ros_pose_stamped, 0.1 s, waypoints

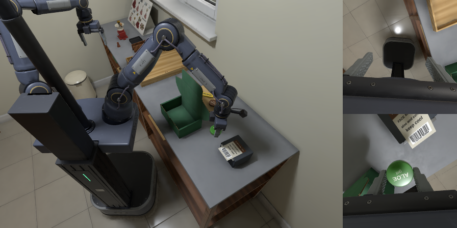R -44 -636 182, 1 5 -100, -99 11 -1, 54. L 445 21 374, 0 0 -100, 0 -100 0, 110. Base. Camera -569 -480 936, 64 6 -77, 3 -100 -6
right_pose: {position: {x: -0.0443, y: -0.6356, z: 0.1822}, orientation: {x: -0.668, y: 0.743, z: 0.016, w: 0.022}}
right_gripper: {position: 0.0536}
left_pose: {position: {x: 0.4448, y: 0.0212, z: 0.3739}, orientation: {x: -1.000, y: 0.000, z: 0.001, w: 0.001}}
left_gripper: {position: 0.1100}
base: {forward: 0.0000, left: 0.0000, turn_left: 0.000}

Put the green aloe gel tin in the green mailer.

right_pose: {position: {x: -0.0455, y: -0.5856, z: 0.1822}, orientation: {x: -0.654, y: 0.756, z: 0.009, w: 0.005}}
right_gripper: {position: 0.0437}
left_pose: {position: {x: 0.4452, y: 0.0213, z: 0.3736}, orientation: {x: -1.000, y: 0.000, z: 0.000, w: 0.000}}
base: {forward: 0.0002, left: 0.0001, turn_left: 0.001}
